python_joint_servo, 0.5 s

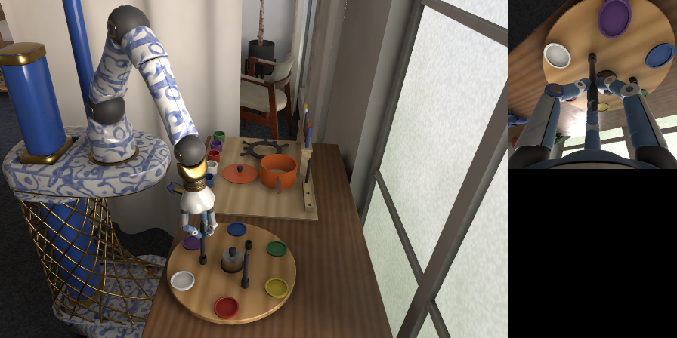R joints 41 31 -1 113 5 29 -76, 405 -291 137, 11 -5 -99, 86 51 7, 6, tips 0 -11 146, 12 7 146, -7 4 146. Torso joints 577. Base. Camera 555 -1045 840, -2 84 -54, 100 6 5
arm.servo_j([0.712, 0.538, -0.009, 1.978, 0.079, 0.514, -1.324])
arm.gripper.move(0.006)
arm.move_thumb(0.000, -0.011, 0.146)
arm.move_index(0.012, 0.007, 0.146)
arm.move_middle(-0.007, 0.004, 0.146)
torso.move(0.577)
base.move(0.000, 0.000, 0.000)

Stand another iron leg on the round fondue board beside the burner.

arm.servo_j([0.715, 0.563, -0.006, 1.983, 0.080, 0.482, -1.326])
arm.gripper.move(0.000)
arm.move_thumb(0.002, 0.005, 0.137)
arm.move_index(-0.009, -0.007, 0.132)
arm.move_middle(0.007, -0.003, 0.137)
